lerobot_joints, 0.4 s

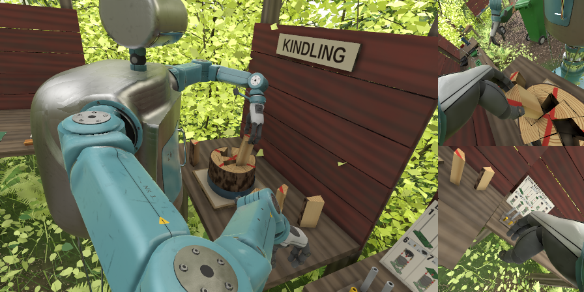R joints 91 56 -111 126 37 -55 71, 436 -189 977, 0 -2 -100, 95 32 0, 39, tips 15 20 125, 21 74 126, 4 73 125. L joints 92 77 -89 111 116 -70 -42, 371 305 1077, -16 6 -99, -27 96 10, 48, tips 15 -15 124, 21 -77 125, 4 -78 125. Torso joints 386. Base. Camera 252 -592 1487, 0 89 -46, 100 4 8
{"right_j1.pos": 91.5, "right_j2.pos": 55.7, "right_j3.pos": -111.5, "right_j4.pos": 125.7, "right_j5.pos": 37.4, "right_j6.pos": -55.2, "right_j7.pos": 70.5, "right_grip.pos": 40, "right_thumb_x.pos": 15.3, "right_thumb_y.pos": 19.9, "right_thumb_z.pos": 124.5, "right_index_x.pos": 21.2, "right_index_y.pos": 73.6, "right_index_z.pos": 125.7, "right_middle_x.pos": 4.4, "right_middle_y.pos": 73.2, "right_middle_z.pos": 125.1, "left_j1.pos": 92.0, "left_j2.pos": 77.0, "left_j3.pos": -89.1, "left_j4.pos": 110.7, "left_j5.pos": 115.7, "left_j6.pos": -70.4, "left_j7.pos": -42.2, "left_grip.pos": 50, "left_thumb_x.pos": 15.3, "left_thumb_y.pos": -15.0, "left_thumb_z.pos": 124.3, "left_index_x.pos": 21.4, "left_index_y.pos": -77.3, "left_index_z.pos": 125.3, "left_middle_x.pos": 4.0, "left_middle_y.pos": -78.1, "left_middle_z.pos": 125.4, "t1.pos": 386.2, "forward.pos": 0.0, "left.pos": 0.0, "turn_left.pos": 0.0}

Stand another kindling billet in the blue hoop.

{"right_j1.pos": 91.5, "right_j2.pos": 55.8, "right_j3.pos": -111.5, "right_j4.pos": 125.7, "right_j5.pos": 37.4, "right_j6.pos": -55.2, "right_j7.pos": 70.5, "right_grip.pos": 41, "right_thumb_x.pos": 15.7, "right_thumb_y.pos": 20.3, "right_thumb_z.pos": 124.6, "right_index_x.pos": 21.2, "right_index_y.pos": 74.0, "right_index_z.pos": 125.6, "right_middle_x.pos": 4.4, "right_middle_y.pos": 73.3, "right_middle_z.pos": 125.1, "left_j1.pos": 90.8, "left_j2.pos": 81.9, "left_j3.pos": -88.7, "left_j4.pos": 115.1, "left_j5.pos": 115.4, "left_j6.pos": -66.2, "left_j7.pos": -45.2, "left_grip.pos": 34, "left_thumb_x.pos": 16.3, "left_thumb_y.pos": -34.6, "left_thumb_z.pos": 120.7, "left_index_x.pos": 21.0, "left_index_y.pos": -65.0, "left_index_z.pos": 123.4, "left_middle_x.pos": 4.2, "left_middle_y.pos": -69.8, "left_middle_z.pos": 123.6, "t1.pos": 386.2, "forward.pos": 0.0, "left.pos": 0.1, "turn_left.pos": 0.0}
